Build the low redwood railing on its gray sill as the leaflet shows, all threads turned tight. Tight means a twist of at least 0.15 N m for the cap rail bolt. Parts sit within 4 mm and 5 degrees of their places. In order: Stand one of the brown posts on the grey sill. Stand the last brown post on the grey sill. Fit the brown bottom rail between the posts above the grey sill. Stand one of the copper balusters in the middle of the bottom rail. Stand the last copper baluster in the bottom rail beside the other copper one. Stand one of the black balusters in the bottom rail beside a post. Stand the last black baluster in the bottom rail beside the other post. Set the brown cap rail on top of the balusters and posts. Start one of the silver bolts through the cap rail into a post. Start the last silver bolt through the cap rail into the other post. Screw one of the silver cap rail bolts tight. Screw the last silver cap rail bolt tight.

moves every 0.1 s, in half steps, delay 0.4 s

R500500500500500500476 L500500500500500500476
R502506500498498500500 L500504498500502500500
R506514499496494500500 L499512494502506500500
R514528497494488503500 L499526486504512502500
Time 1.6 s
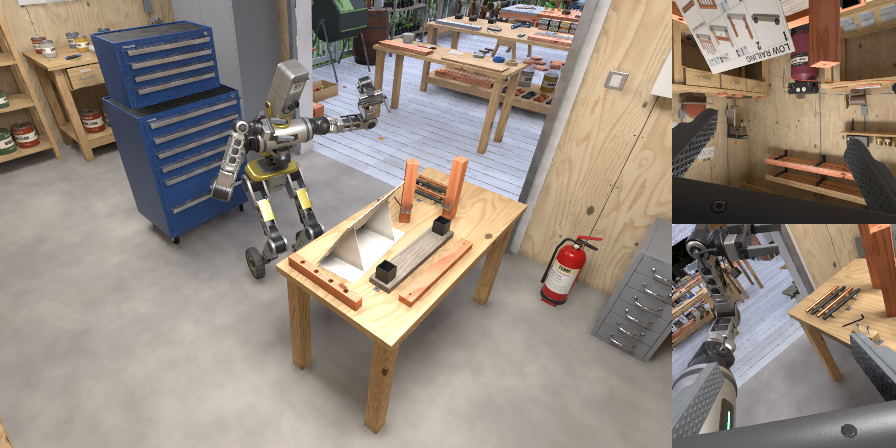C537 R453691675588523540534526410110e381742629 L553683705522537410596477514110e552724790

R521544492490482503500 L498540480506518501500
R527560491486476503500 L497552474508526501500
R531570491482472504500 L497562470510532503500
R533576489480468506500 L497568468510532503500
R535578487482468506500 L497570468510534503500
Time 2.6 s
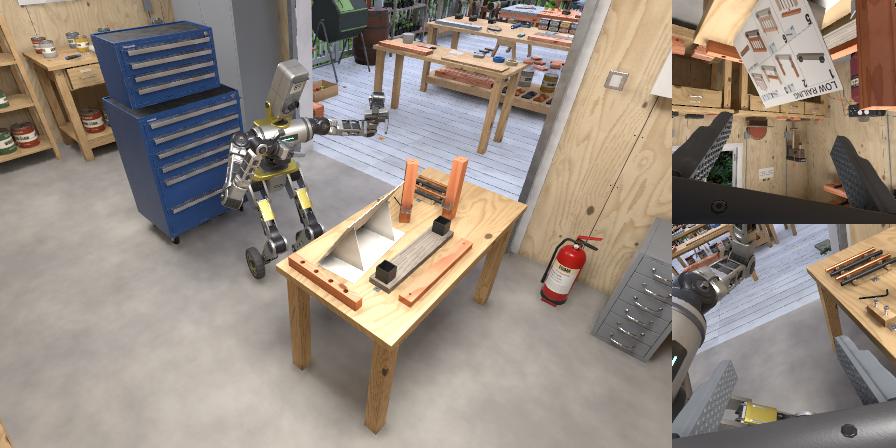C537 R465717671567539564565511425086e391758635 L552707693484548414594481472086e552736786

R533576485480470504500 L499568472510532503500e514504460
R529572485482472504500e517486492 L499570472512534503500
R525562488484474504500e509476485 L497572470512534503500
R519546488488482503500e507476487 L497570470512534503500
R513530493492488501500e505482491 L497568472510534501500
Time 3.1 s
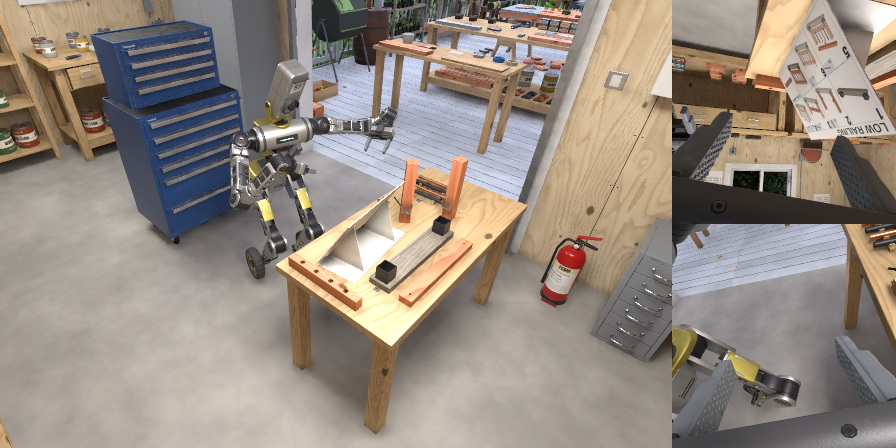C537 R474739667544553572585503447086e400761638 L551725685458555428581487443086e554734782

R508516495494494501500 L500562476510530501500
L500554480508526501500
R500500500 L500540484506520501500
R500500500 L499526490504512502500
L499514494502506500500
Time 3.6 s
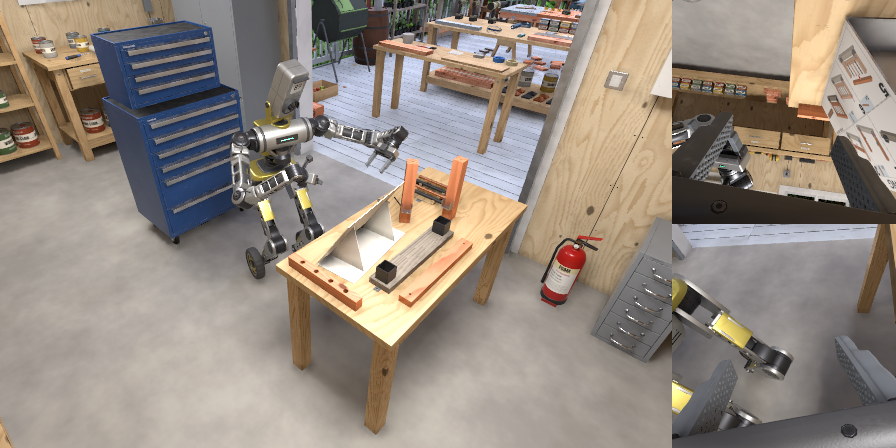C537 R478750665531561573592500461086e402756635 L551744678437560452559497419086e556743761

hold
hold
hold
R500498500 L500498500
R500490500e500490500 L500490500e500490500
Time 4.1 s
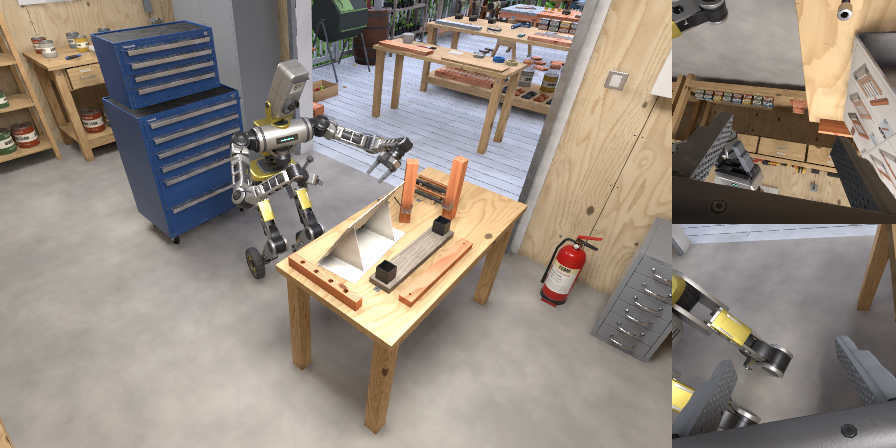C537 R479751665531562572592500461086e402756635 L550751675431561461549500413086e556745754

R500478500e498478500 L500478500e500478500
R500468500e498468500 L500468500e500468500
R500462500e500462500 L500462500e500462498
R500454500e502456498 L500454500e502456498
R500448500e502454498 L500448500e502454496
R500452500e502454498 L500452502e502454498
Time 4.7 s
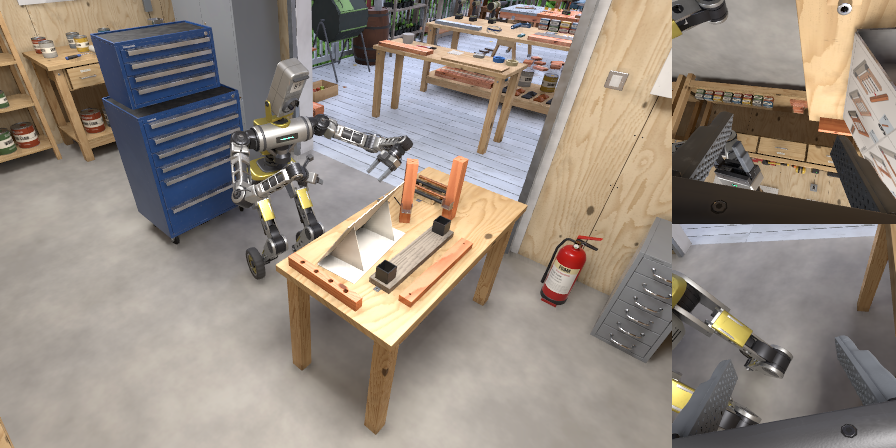C537 R479747665531562572592500461086e402751635 L550747675431561461549500413086e556741754

R500456500e500458500 L500458500e500456500
R500460500e500460500 L500460500e500458500
R500462500e498462500 L500462500e500460498
R500462500e498460500 L500460500e500460498
R500458500e500458500 L500458500e500458498
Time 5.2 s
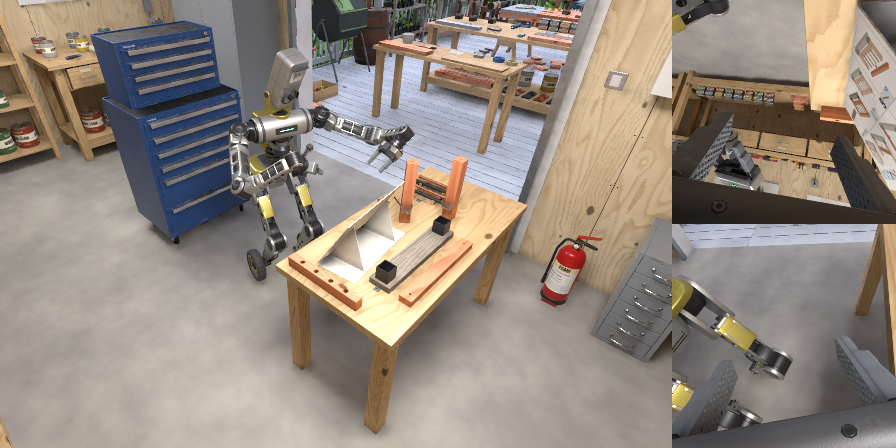C537 R479734665531562572592500461086e402739634 L551734675431561461549500413086e556729754

R500456500e500458500 L500456500e500456498
R500456500e500458500 L500456500e500456500
R500460500e498460500 L500460500e500456500
R500460500e498460500 L500462500e500458500
R500460500e500458500 L500460500e500458500
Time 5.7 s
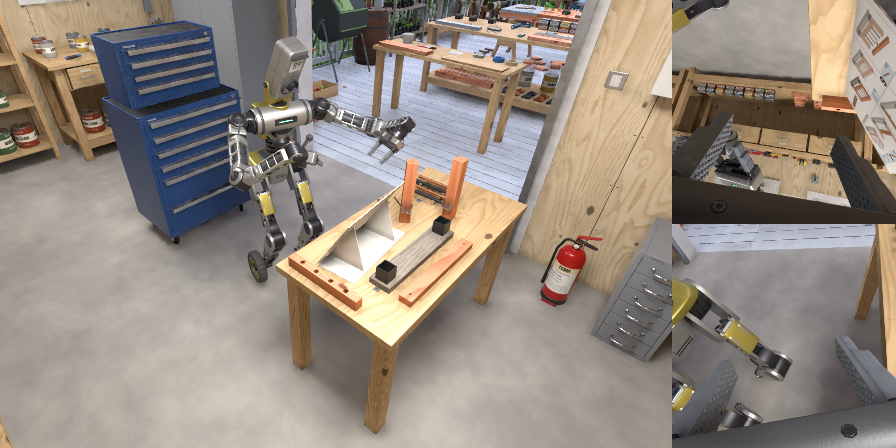C537 R479723665531562572592500461086e402728634 L551723675431561461549500413086e556718754

R500456500e500456500 L500456500e500456498
R500456500e500456500 L500454500e500454498
R500456500e500456500 L500456500e500454500
R500458500e500458500 L500458500e500456500
R500458500e500458500 L500458500e500458498
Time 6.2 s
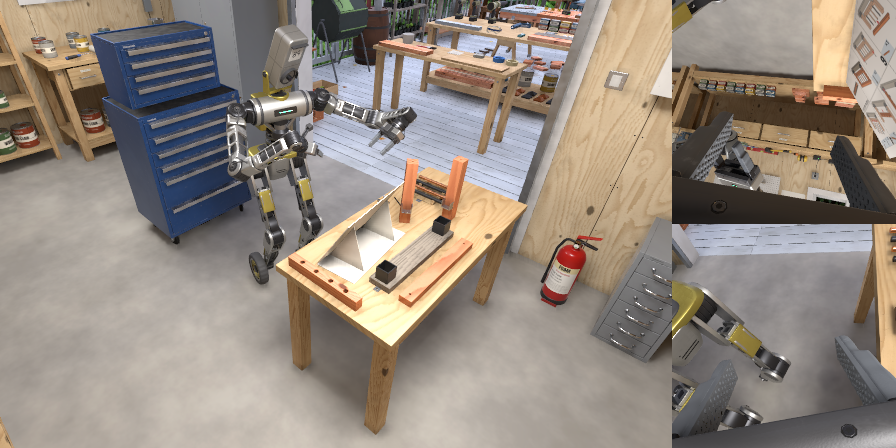C537 R479711665531562572592500461086e402716635 L551711675431561461549500413086e556706754

R500458500e500458500 L500458500e500458498
R500462500e498460500 L500464500e500458500
R500472500e496466502 L500474500e498464502
R500484500e496480502 L500484500e500476502
L498492500
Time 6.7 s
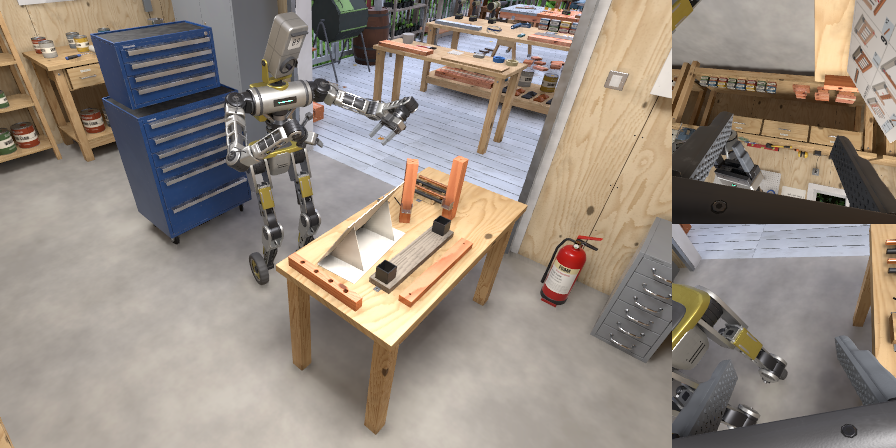C537 R479699665531562572592500461086e402704635 L551699675431561461549500413086e556694754

hold
hold
hold
hold
B499500501
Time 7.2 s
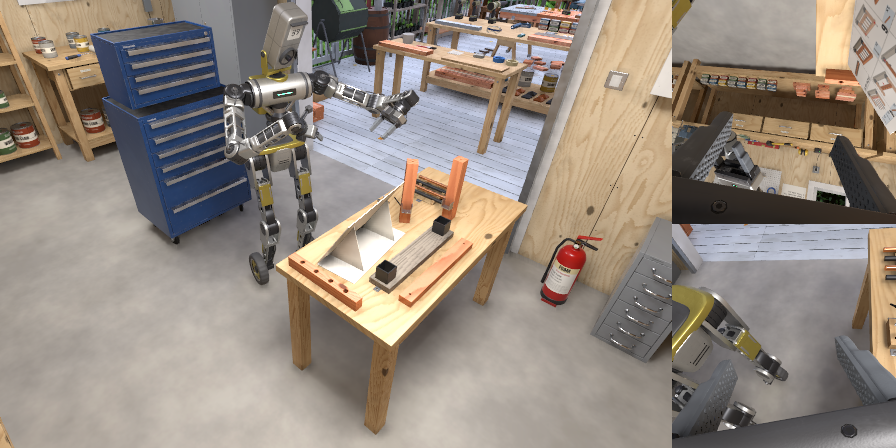C537 R478694665531562572592500461086e402699635 L550694675431561461549500413086e556689754

B491500509
B477500523
L501498506 B461499537
R499496508 L501496510500500500500 B451498548
B446497552
B448497550
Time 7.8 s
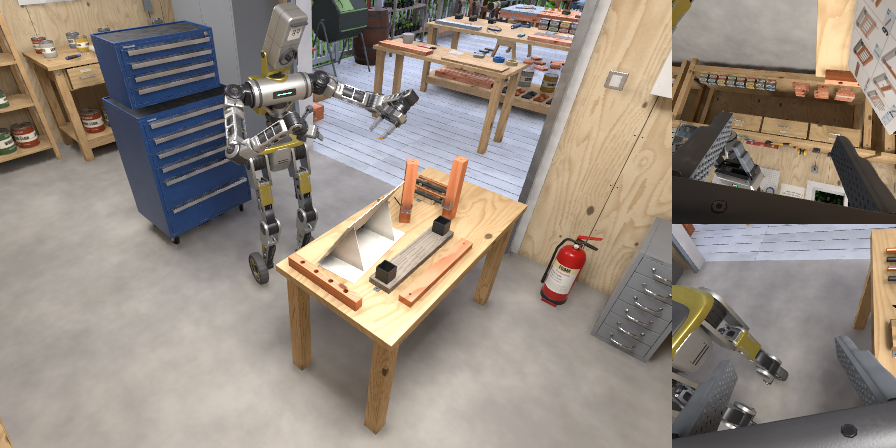C537 R479695669528561574593500464086e403699638 L550695682433561459552500415086e553689762

B457498543
B470499530
L501502494 B487500514
R501502494 L501502492 B503500508
B518500515
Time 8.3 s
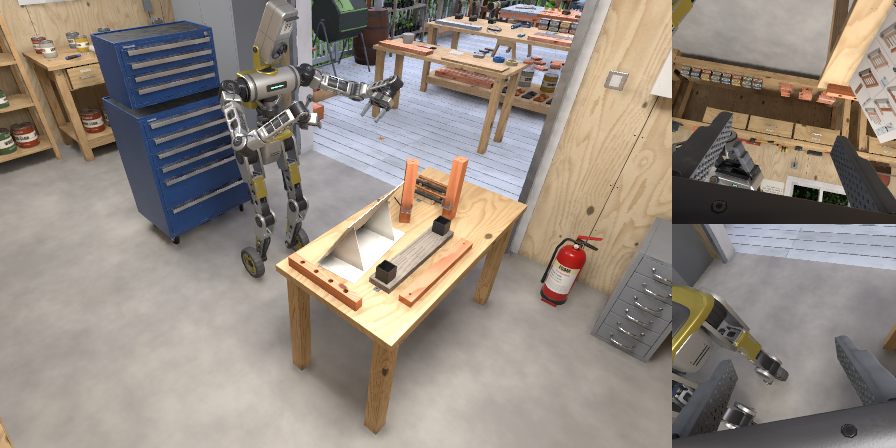C537 R474694702515562577598500481086e406699656 L542694727441561447567500425086e531688805

B530501528
L504502502 B541502541
B550502551
R504500500 L502502502 B557502558
B561503562
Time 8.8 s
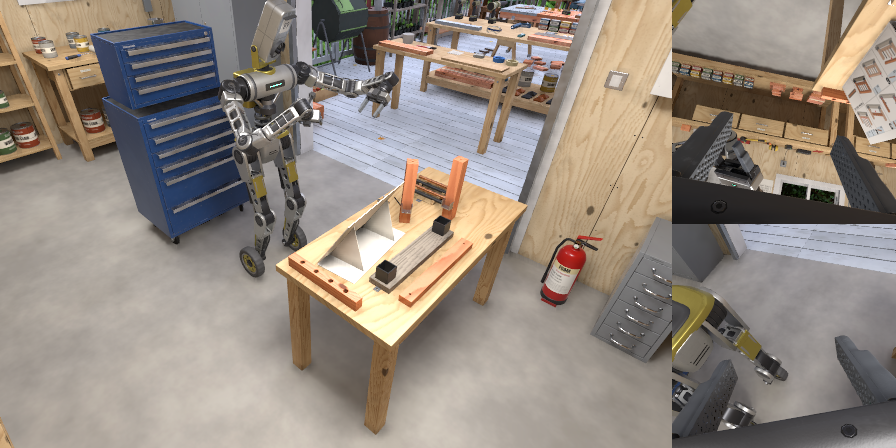C537 R480694704510562578599500488086e415699653 L547694734445562444572500430086e530689811

R502500502500498500500 B563504563
B561504561
B556503557
B548503549
B538502539
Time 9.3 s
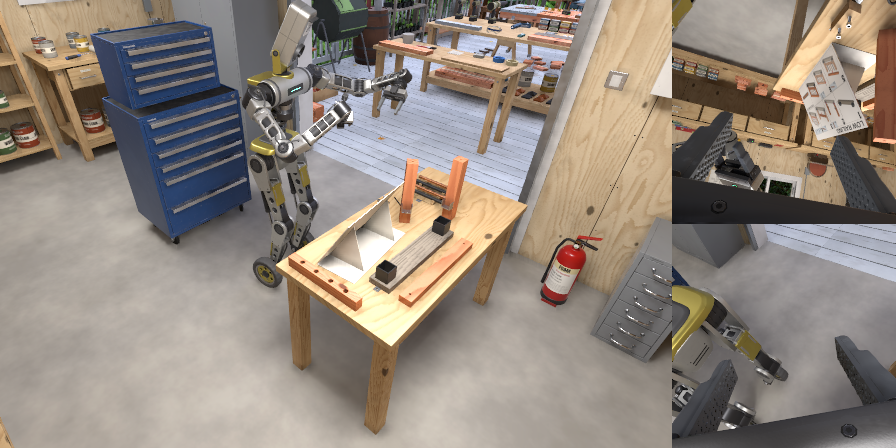C537 R517694701492562578599500510086e464699638 L575694745459562433585500448086e541689817

L498498500 B527501528
R496498498 B514500515
R496498496500502500500 L498498496 B507500501
B512500486
B525499472
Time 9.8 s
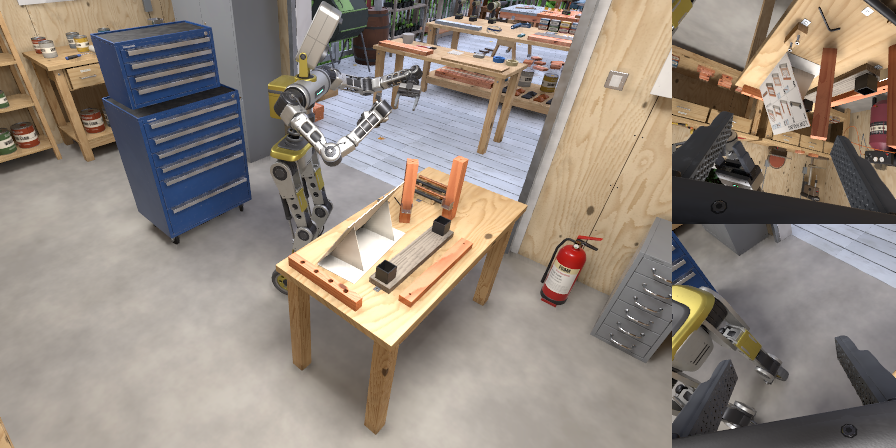C537 R545694705478562576596500528086e504699633 L595694758470561427593500463086e549689822

B539498460
B551498450
L502500496 B558497442
L502500498500502500500 B561497438
B561497438
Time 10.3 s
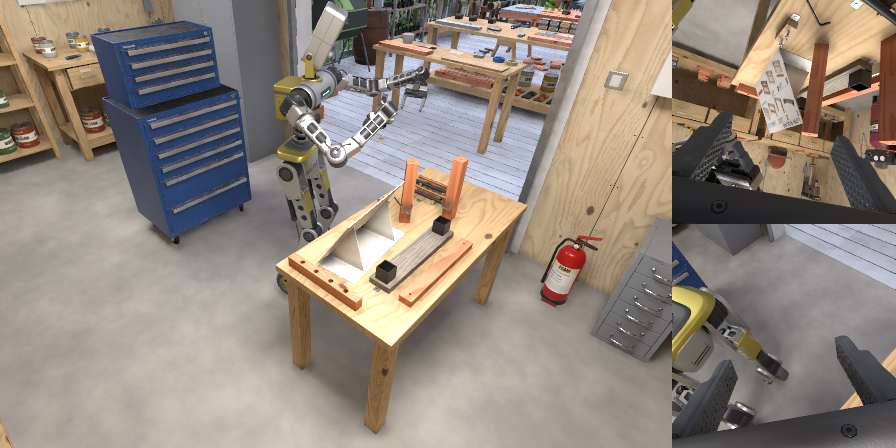C537 R553694695484562577598500520086e507699626 L606694744466561429590500457086e565689812

R498500498 B558497441
R498500500 B551497447
B542498456
B530499469
B517499483
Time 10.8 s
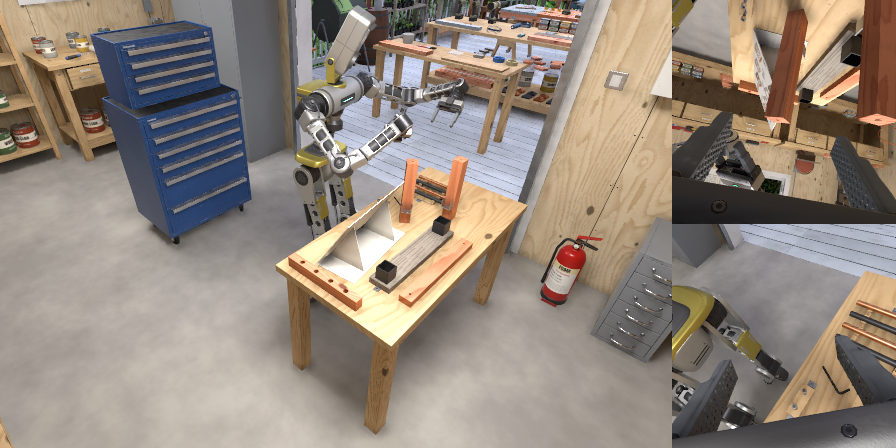C537 R571694661502562579600500497086e511699605 L635694697450561439577500437086e610689772

R499498506 L499498506
hold
L498498504500498500500
hold
hold
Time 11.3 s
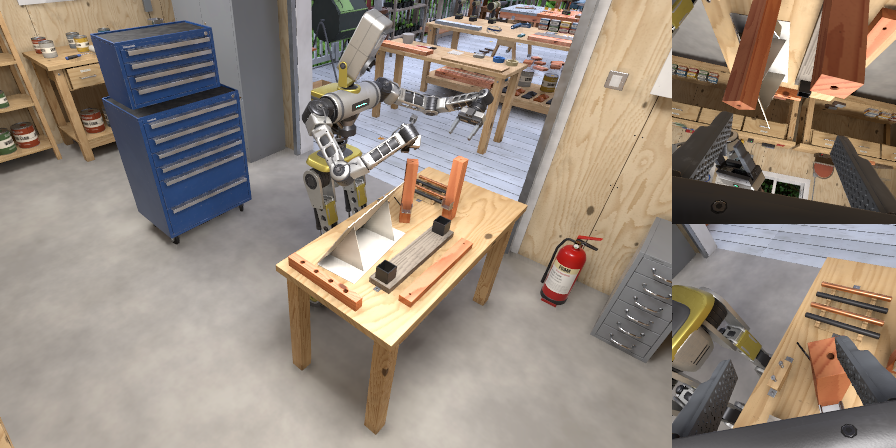C537 R577694644510561578599501487086e511699595 L643694673444561445570500429086e627688751

hold
R500500500
hold
hold
hold
R504510496 L504510498
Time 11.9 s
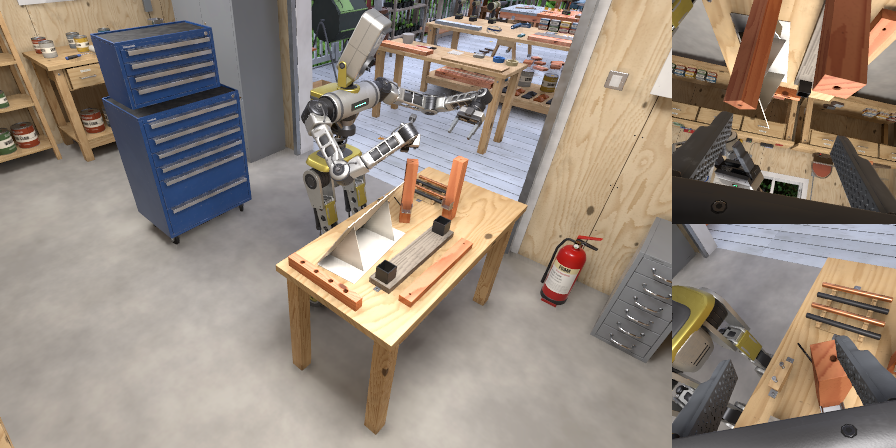C537 R576694645510562578599500488086e511699595 L643694674444562444571500430086e626688752

R509522491 L509522493
R517540486 L517540484
R524554482 L524554480
R530570475 L530570473
R533578471 L533578471
R531574473 L531574473
R526562477 L526562477
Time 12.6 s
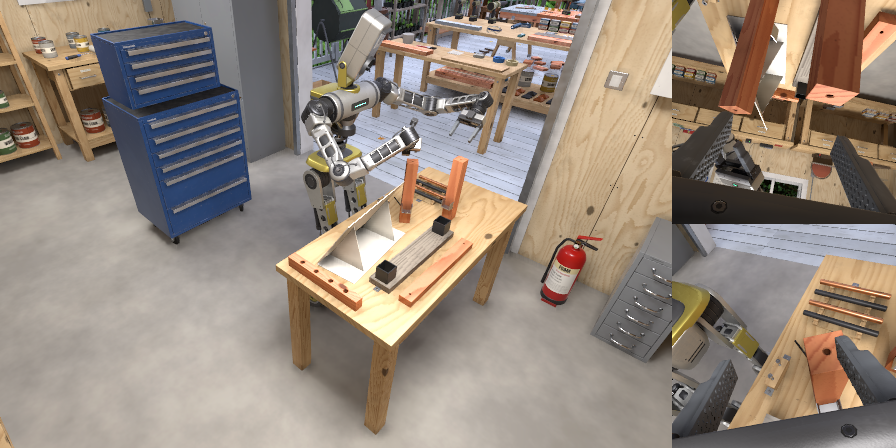C537 R579700643510562578599500488086e511701596 L645700672444561444571500430086e626691748

R518544482 L519544484
R511528489 L511528491
R506514495 L506514495
hold
hold
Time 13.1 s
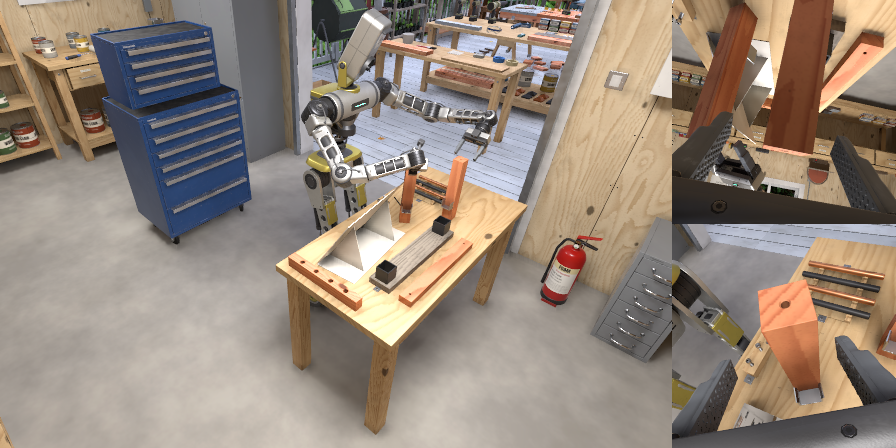C537 R587719636509561578599501488086e512704599 L653719665444561444571501429086e626693738

hold
R501506510 L493508493
R502516522 L485516485
R504528536500498500500 L474528476
R504536546 L469534469
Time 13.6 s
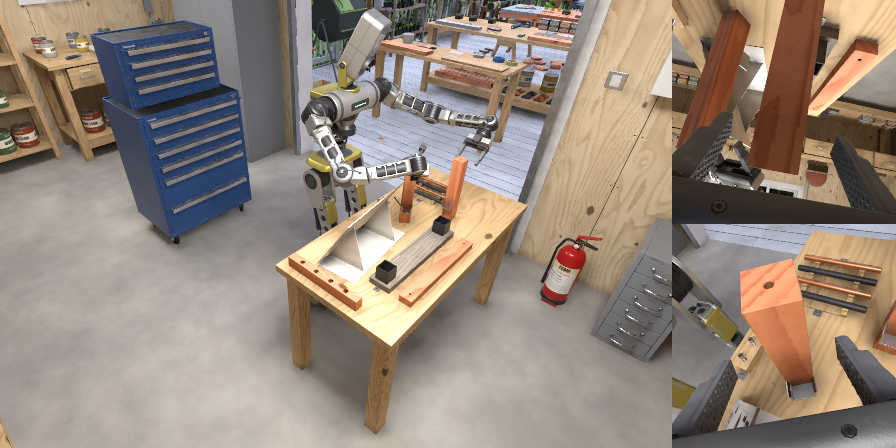C537 R588722635510562578599500488086e513704599 L654721664444561444571500430086e626694737

R507536548 L467538467500498500500
R504532542 L469534469
R503524530 L478524478
R502516520500500500460 L486514485500500500460
R503508512500500500460 L493508493500500500460
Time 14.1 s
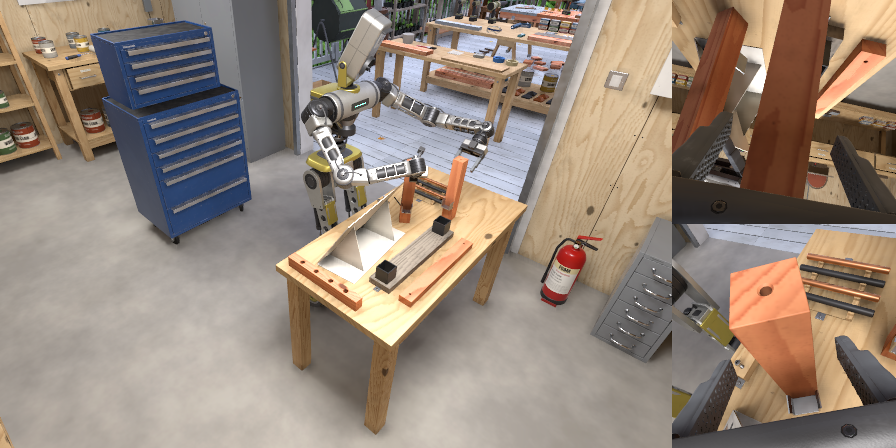C537 R589729644509562578599500488086e513709603 L647729658445562444572500430086e624699736

R501504506500500500460 L498504496500500500460
R500504500500500500490 L500502500500500500490
R500504500500500500490 L500502500500500500490
R500504500500500500490 L500502500500500500490
hold
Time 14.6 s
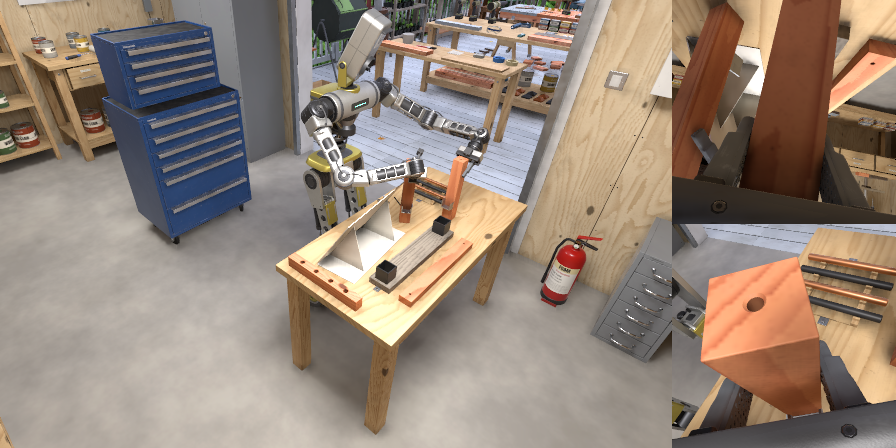C537 R590733650509562578599500488049e514711605 L644733654445562444572500430050e622701735

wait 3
Re496480478
Re494460462
Re496456462
Re499454466
Re501452468
Re503452472
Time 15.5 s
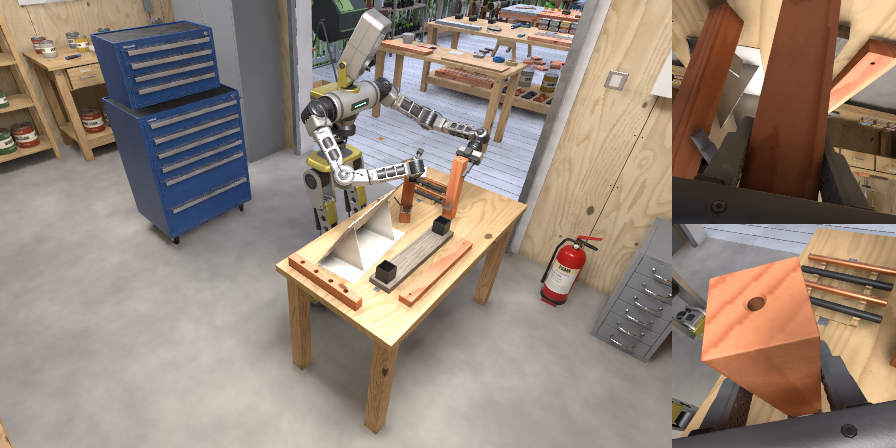C537 R590733650509561578599500488050e513707601 L644733654445562444572500430050e622701735

Re506450475
Re508450479
Re507460485
hold
hold
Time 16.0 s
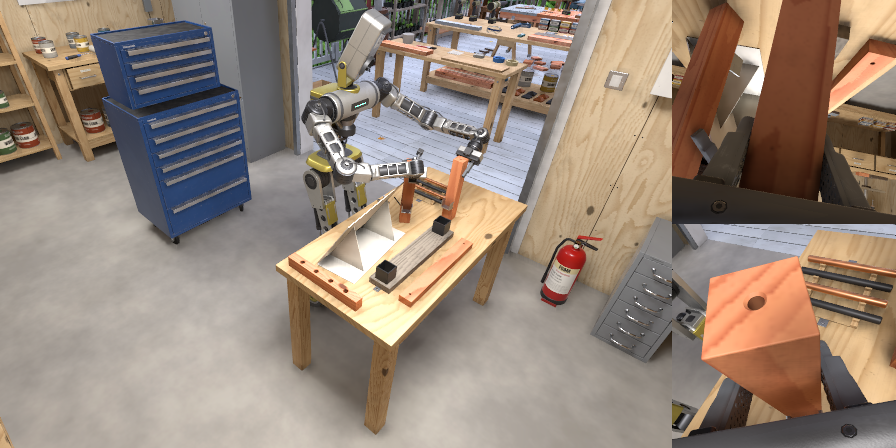C537 R590733650509561579599500488050e514694593 L644733654445562444572500430050e622701735

R498502498
R498494498 L500494498
R500482498 L500482498
R500462500 L500462500
R500442502 L500442500
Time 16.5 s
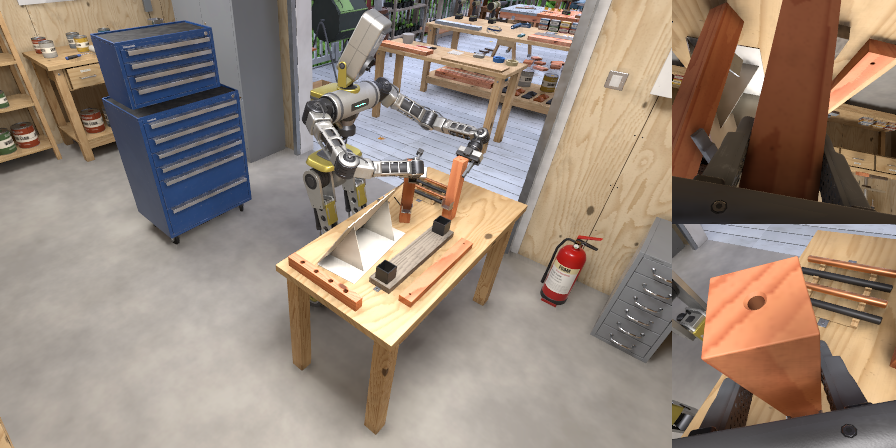C537 R590733650510561579599500488050e514689592 L644733654445561444572500430050e622701735

R498426498506500501500 L497430494
R494418497513500507500 L492426485
R483412496524498516500 L485428467
R475408494534498523500 L475434452
R469404491547498530500e494498497 L467442433
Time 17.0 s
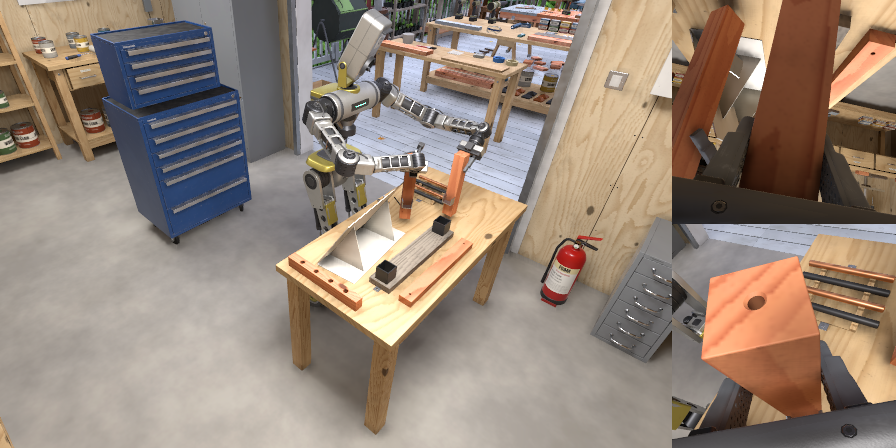C537 R589722649508561579599501488050e514684590 L644722653445562444572501430050e624698736

R465400487556496537500e492506499 L462450417500498498500
R462396486560496540500e490514499 L457460408
R462396484560496540500 L455464408
R464396481560496540500 L458472418498498500500
R466400479560492540500 L463478431498496500500
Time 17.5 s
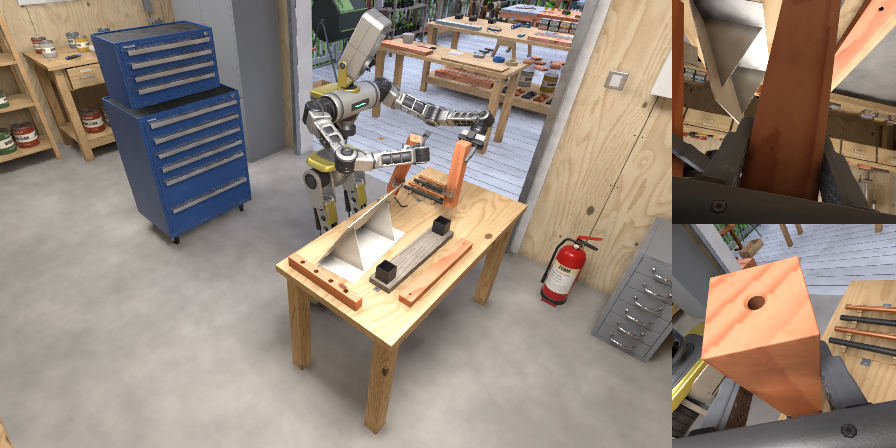C537 R582696647495529595596529496050e513682589 L637706638445562444572500430050e626692725

R465412469558484537500 L471486453
R464426457553476533500 L481492470498498502500
R464446443551466529500 L491496487
R465464431549458523500e514522515
R467476425548450519500e520522518 L500498502
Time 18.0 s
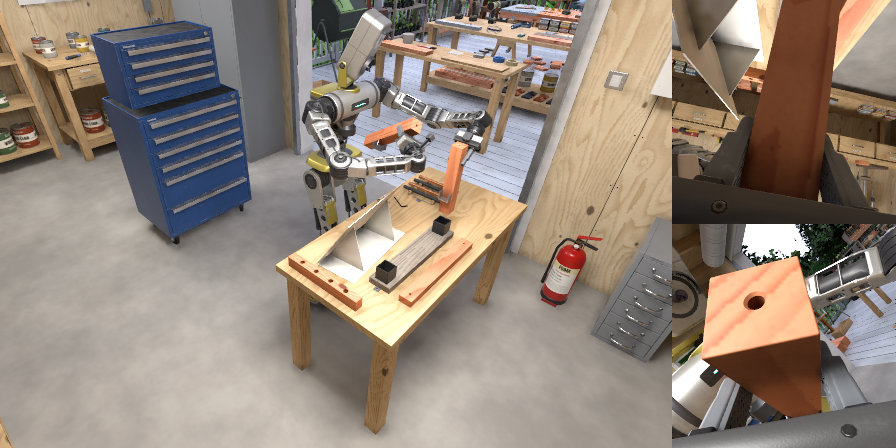C537 R573670641487471595577557528050e508689589 L626699618447562443573500432050e623688710

R466480419548448517500e516524519
R468484417548448517500e508536521
R470484415548448517500e495552529
R471486414548446517500e483564534
R473488414548446517500e471566535
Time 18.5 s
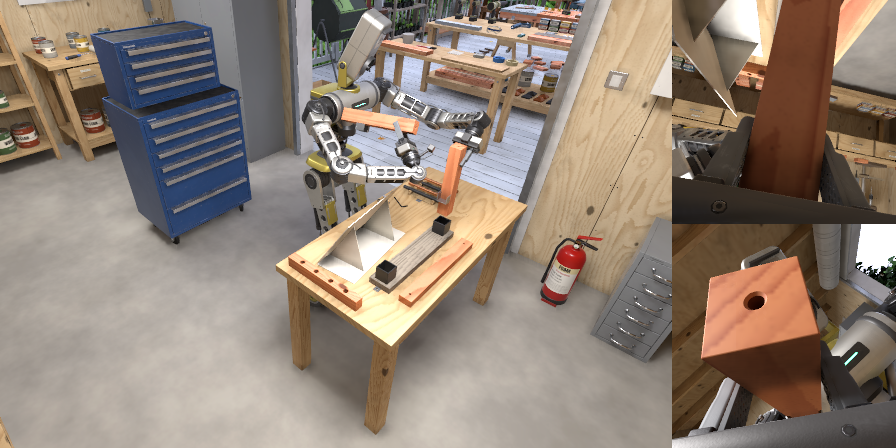C537 R563660622464429561541546578050e510696593 L625699616446561442574500432050e623689709

R475490414546448518500e461566536
R475490414546448518500e451556529
R477492414546446518500
R480494416544446516500
R482496419542448514500
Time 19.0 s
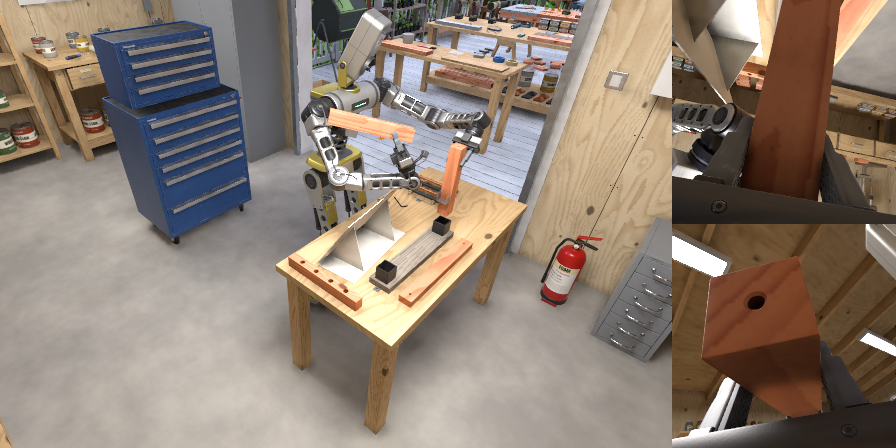C537 R555657598460409502489507599050e505712601 L625699616446561442573500432050e623689709

R484498421541452512500
R487508429540464500500e459500496
R492518438539476484500e496504504
R497532446537492466500e540512518
R499542450536504454500e573512527
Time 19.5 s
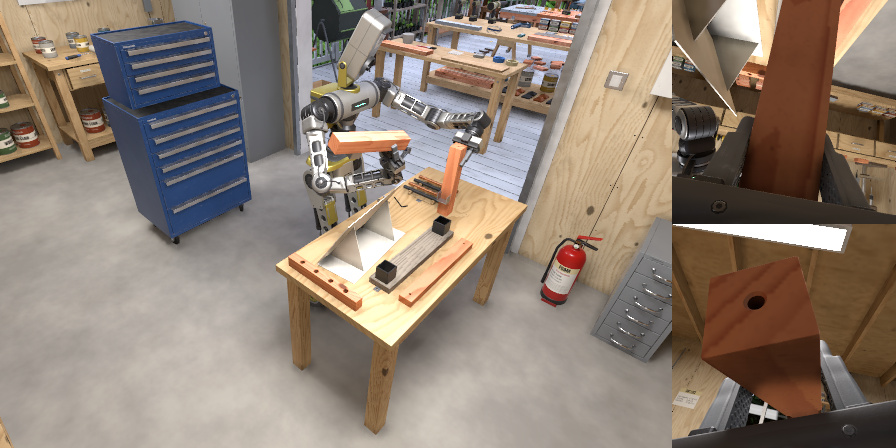C537 R549657574484417447444464575050e488718603 L625699616446561442573500432050e623689709

R501548454535512448500e589504531
R502552458537516446500e596496535
R502554460537518446500e601492550
R504556461537518444500e605486562
R508560461537516444500e600472558
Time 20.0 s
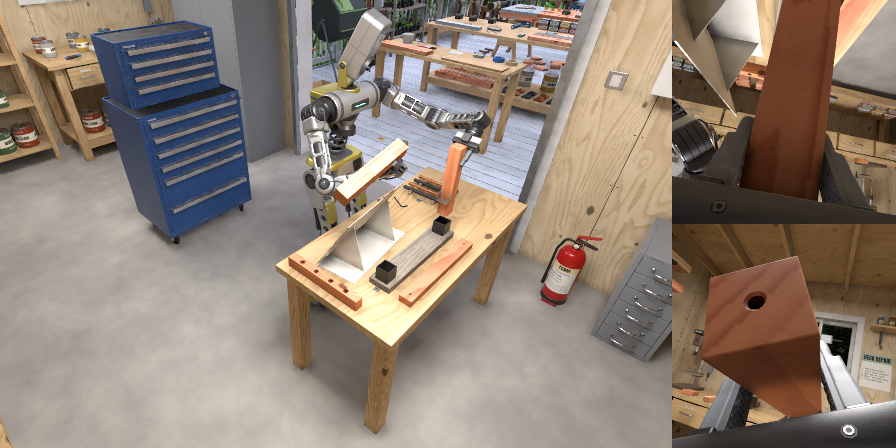C537 R548668558464452420426464556050e501720608 L625699616446562442573500432050e623689709

R510560463537516444500e584454534
R511560465539516444500e565442506
R511556467537516446500
R513550471534514452500
R514540477528512459500
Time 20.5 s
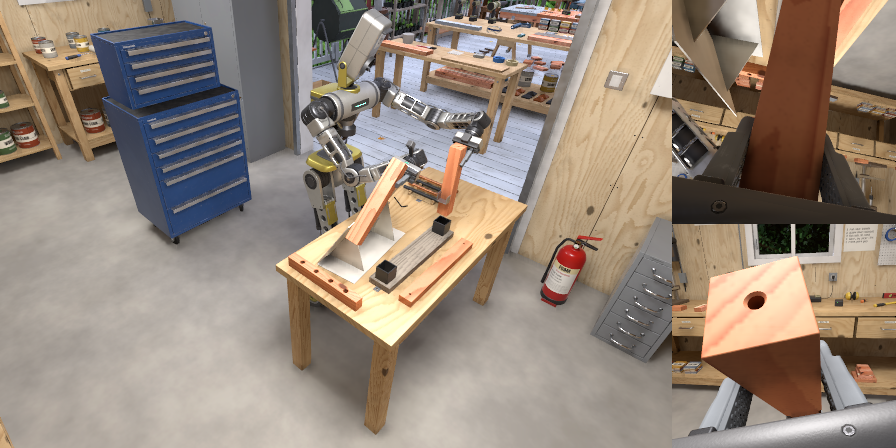C537 R550685547439511422421485559050e528713621 L625699616446561442573500432050e623689709

R511528485519510470500
R505516489512506481500
R502506496
hold
hold
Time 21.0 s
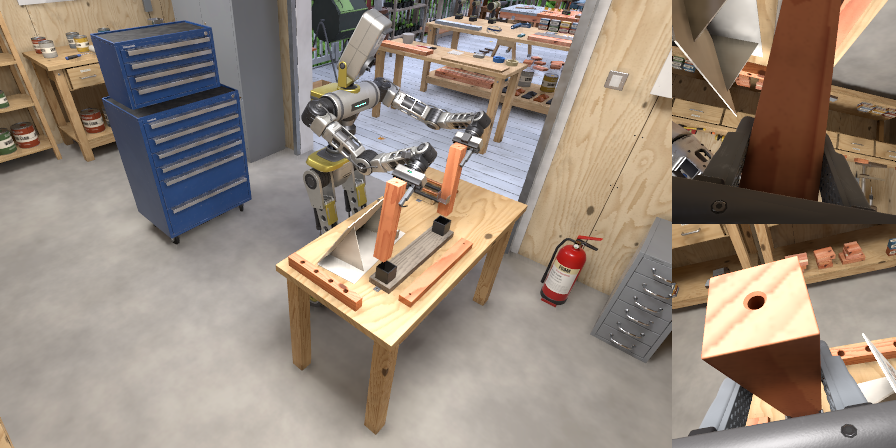C537 R553698540445559440426499567050e538698618 L625699616446561442573500432050e623689709

hold
hold
R498496500
hold
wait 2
R500506502 L500506502
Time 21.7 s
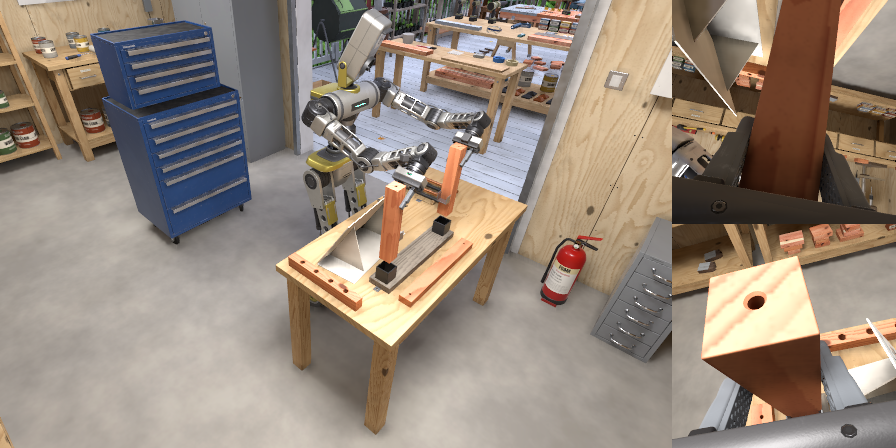C537 R553699539447562442426500568050e538697618 L625699616446561442573500432050e623689709

R500516502 L500516502
R502528504498500502500 L500530502
R504536504 L500538502500502500500
R502538504 L500538502
R502534502 L500534500
R500534502 L498534500
R500536502e488516501 L498536500e490520499
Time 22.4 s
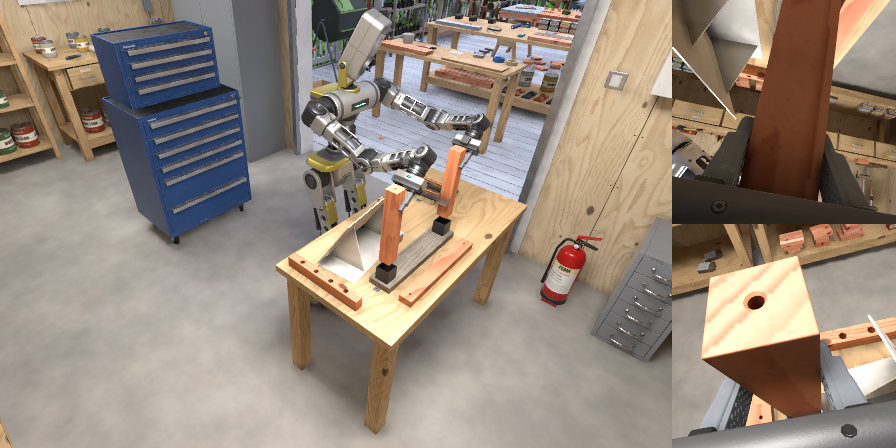C537 R553704539446561442427500568050e537700619 L625704616446562442573500432050e622691709

R500544502 L500544502
R500550500 L500550500
R500544502 L500546502
R500538502 L500538502
R498526502 L500526502
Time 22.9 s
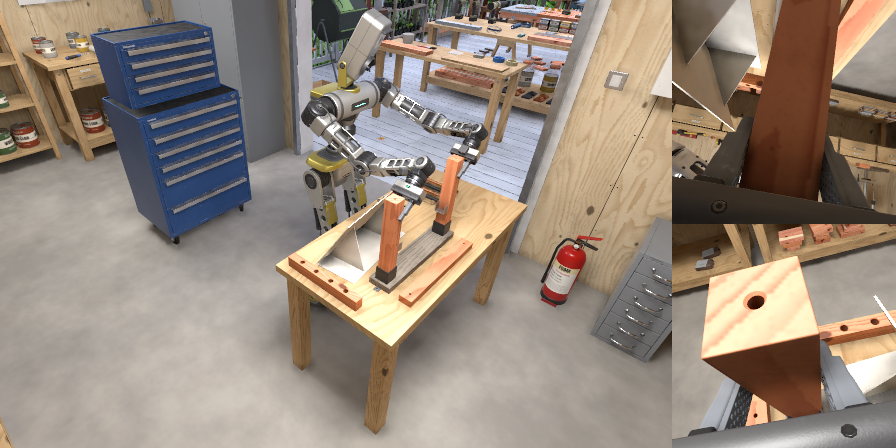C537 R554714540446561442426500568050e535704620 L625715616446562443573500431050e620696710

R500514502 L500514502
R500504502
L500504500
L500504500502500500500
hold
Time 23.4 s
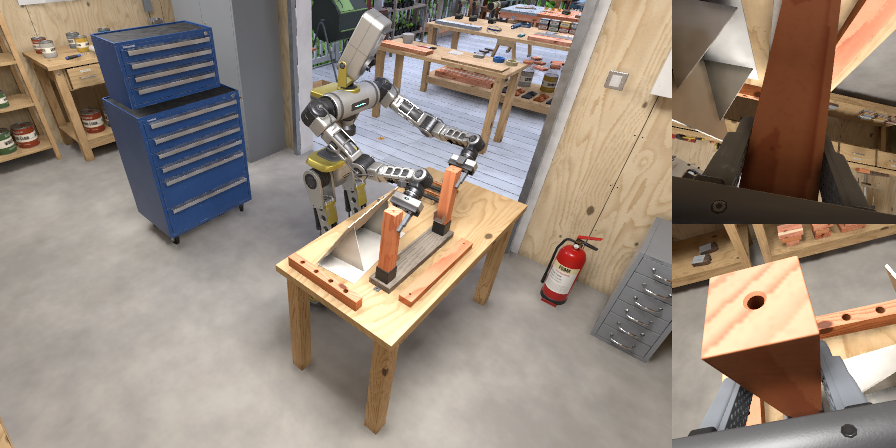C537 R554725539446561442427500568050e534707622 L625725616446561443573500431050e618699710

R500502500500500500526 L500504500502500500526
hold
R500502498
hold
hold
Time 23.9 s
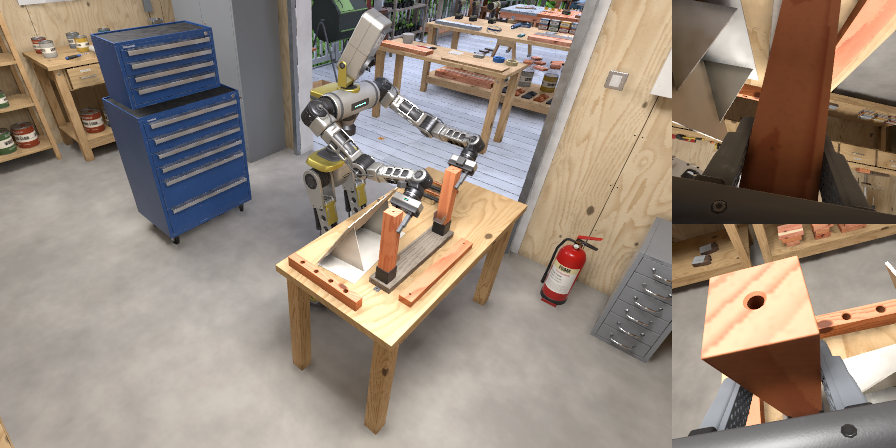C537 R554725540446561441427500568064e534707622 L625725616446561443573500431052e618699710

hold
hold
hold
hold
hold
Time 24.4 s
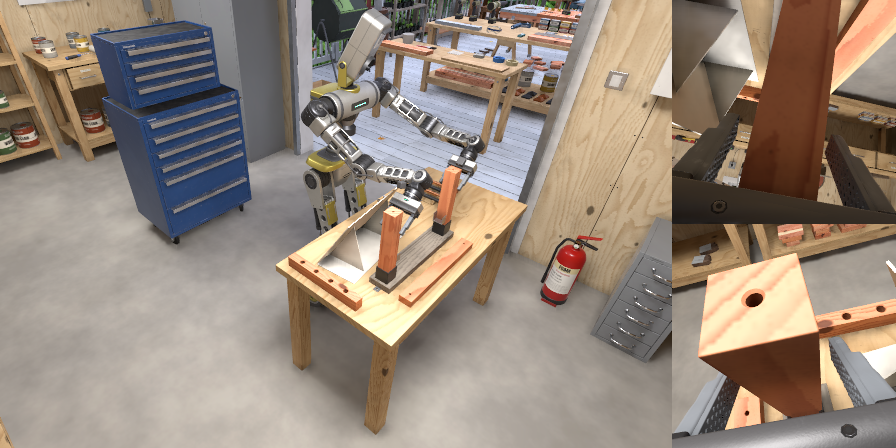C537 R554726539446561441427500568076e534707622 L625726616446562443573501431076e618699709

hold
hold
hold
hold
hold
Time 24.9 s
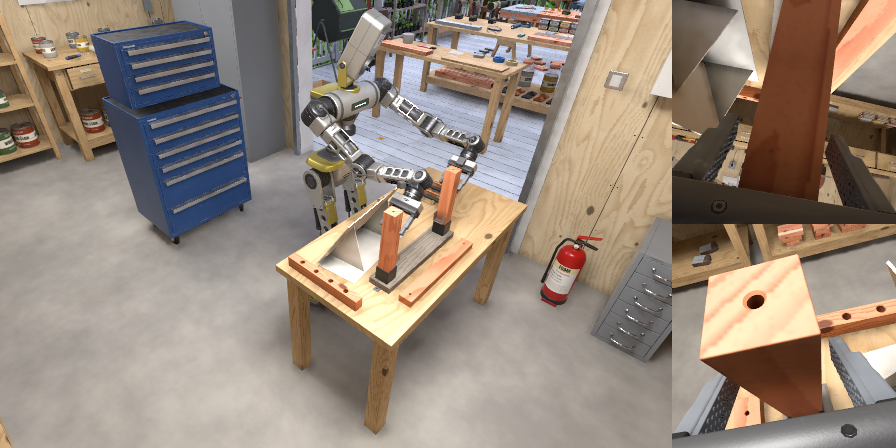C537 R554726539446561441427500568076e534707622 L625726616446562443573500431076e618699709

hold
R507496505 L505496506
R511488513 L509488511
R520476522 L518478520
R527468528 L527470528498498500500
R525454534500492502500 L534458537498496502500
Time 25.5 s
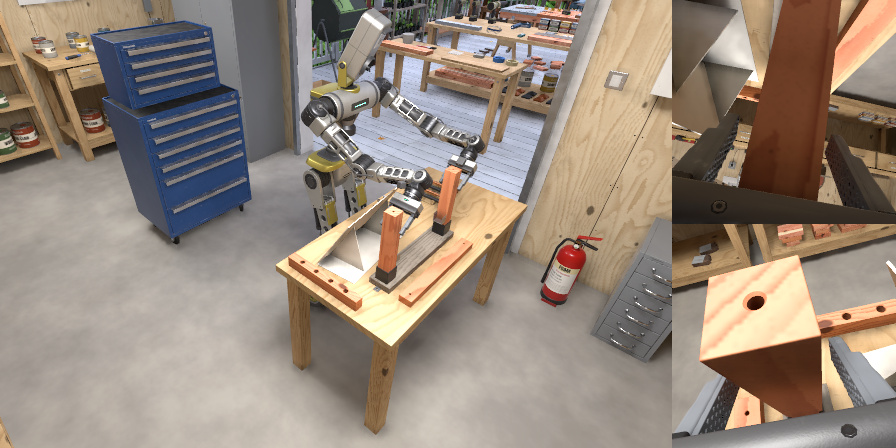C537 R554725540446561442427500568076e534707622 L625726617446562443573501431076e618699710

R517438534498484502500e504510524 L539450546496494502500
R505426530498474504500e494522525 L541440552492488503500
R490420523498464504500e486530523 L544438558490482505500
R471428515498456502500 L544432560489476507500
R456444504500450500494 L544428564487472509500
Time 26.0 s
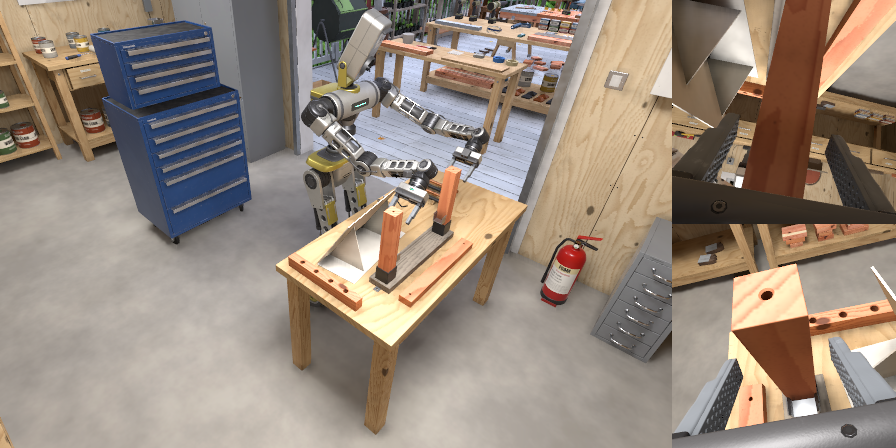C537 R560714548449560438423500563076e537706627 L633716625447560440575500434076e622696717

R439472494504448498500 L544426564487472509500
R426498487509448493500e450546501 L544428562487472509500
R416520480513450489500e445542491 L540436554487476507500
R411532479515450485500e448534487 L533446547488480505500
R412538481517450484500e471516489 L525462534492486505500
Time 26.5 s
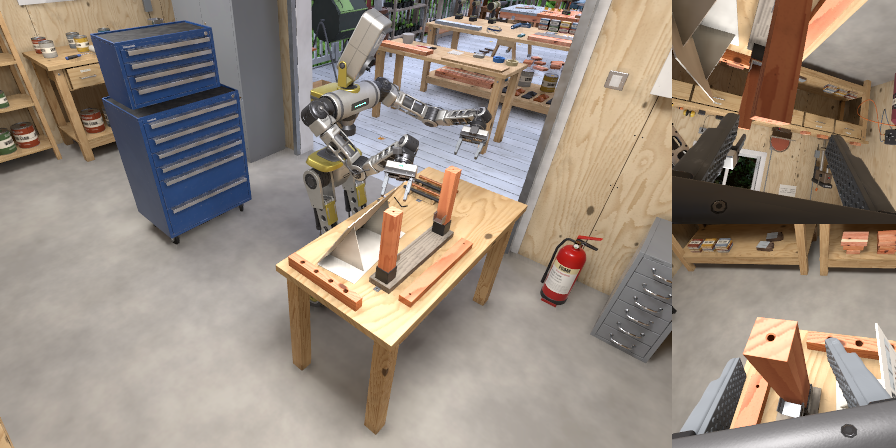C537 R551699551479560423403500526070e530716632 L645697642459550423588499452076e625695737

R412536483515450486500e505490485 L516476521496490504500
R422530484513456489500e553452483 L509490509
R434526486511464489500e577420470
R445530491511466491500e561412448 Le498506496
R441536492513464493500e523424423 L500500500
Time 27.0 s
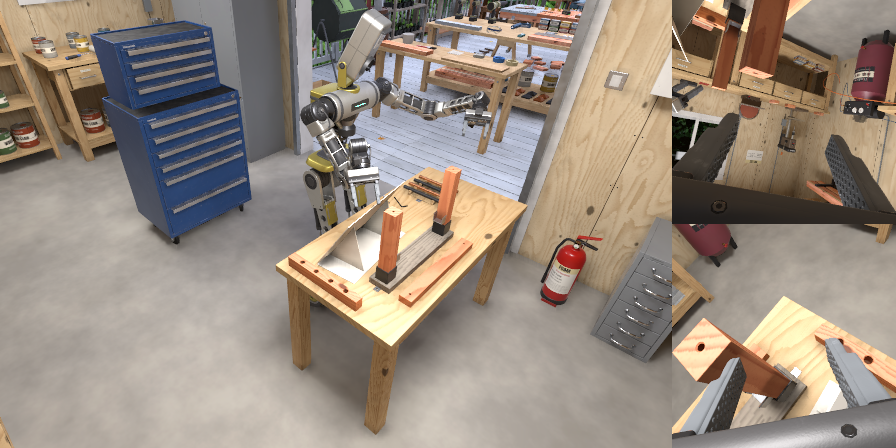C537 R527707545523570433403512479070e521723629 L653684653471541414595500468076e625693748

R431538489513462493500e491426406
R431548489510464495500e477430412
R441564492506468499500e469456433
R453584495503476506500e472484461
R463598496497484512500e484496483
